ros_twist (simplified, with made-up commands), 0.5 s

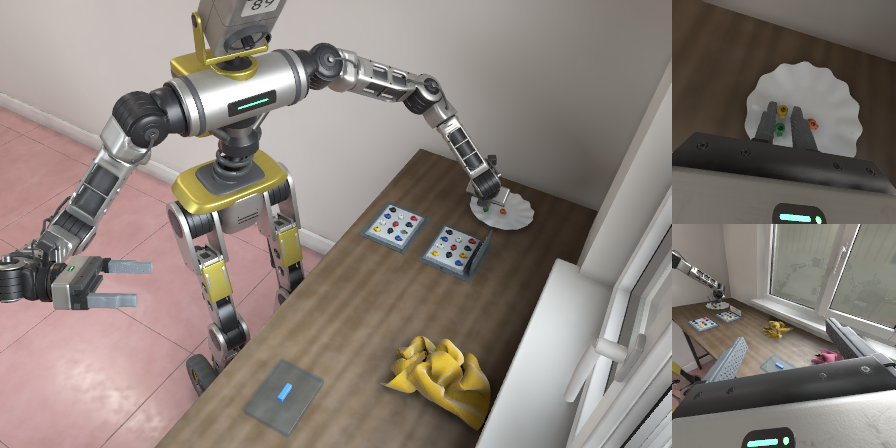R 355 -376 1095, 54 84 -7, 80 -48 36, 110. L 320 665 782, -28 62 -73, 91 41 0, 21. Base. Camera 1053 -510 1821, -58 47 -67, 60 80 4

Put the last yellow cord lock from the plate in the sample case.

right_twist: {linear: {x: 0.000, y: 0.000, z: 0.000}, angular: {x: 0.00, y: 0.00, z: 0.00}}
right_gripper: {position: 0.110}
left_twist: {linear: {x: -0.008, y: 0.019, z: -0.033}, angular: {x: 0.00, y: 0.00, z: 0.00}}
left_gripper: {position: 0.021}
cmd_vel: {linear: {x: 0.000, y: 0.000}, angular: {z: 0.000}}
